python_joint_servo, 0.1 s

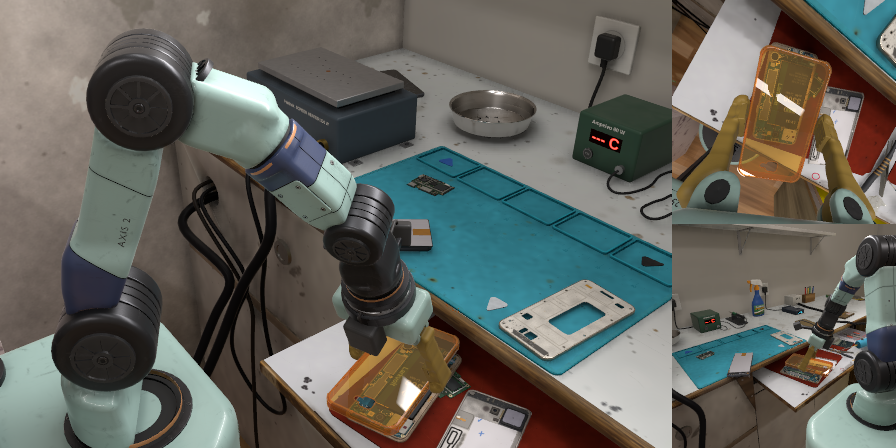R joints 30 8 130 31 32 -74, 325 -82 758, 34 12 -93, 34 -94 1, 81. Torso joints 524. Camera -74 -507 1283, 51 68 -52, 80 -60 -1
arm.servo_j([0.518, 0.137, 2.265, 0.535, 0.555, -1.298])
arm.gripper.move(0.081)
torso.move(0.524)

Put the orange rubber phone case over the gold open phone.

arm.servo_j([0.518, 0.117, 2.252, 0.509, 0.584, -1.266])
arm.gripper.move(0.075)
torso.move(0.498)
